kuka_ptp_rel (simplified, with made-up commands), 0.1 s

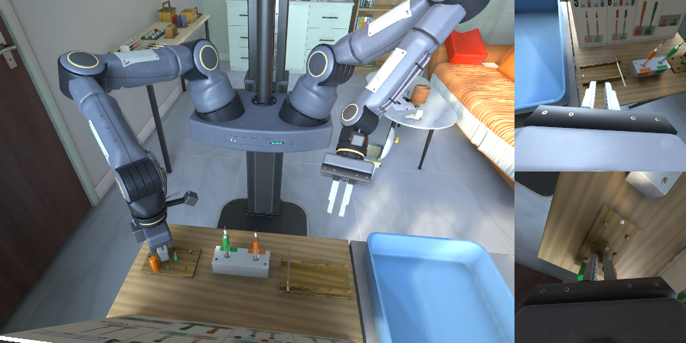R joints 28 72 50 79 103 -70 -82, 560 -182 810, 0 0 -100, 82 57 0, 10. L joints 41 37 30 134 2 -33 129, 470 211 907, 74 -21 -64, -27 -96 0, 15. Torso joints 542. Base. Camera 968 84 1401, -78 -8 -62, -11 99 0

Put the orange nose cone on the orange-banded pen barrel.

R: PTP_REL {A1 -0.03, A2 -0.22, A3 0.11, A4 0.09, A5 0.17, A6 -0.17, A7 -0.01}
R: GRIP(7.3)
